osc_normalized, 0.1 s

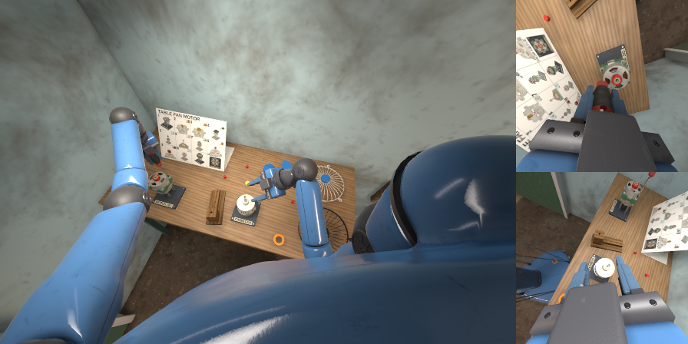R 392 -119 1126, 29 63 -72, 95 -9 30, 50. L 704 225 1099, 0 0 -100, -40 91 0, 31. Base. Camera 94 -25 1752, 50 -19 -84, -35 -94 0

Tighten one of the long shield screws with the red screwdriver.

[0.000, 0.000, 0.000, 0.000, 0.000, 0.000, -0.07, 0.001, 0.004, 0.025, -0.006, 0.003, 0.034, 1.00, 0.000, 0.000, 0.000]
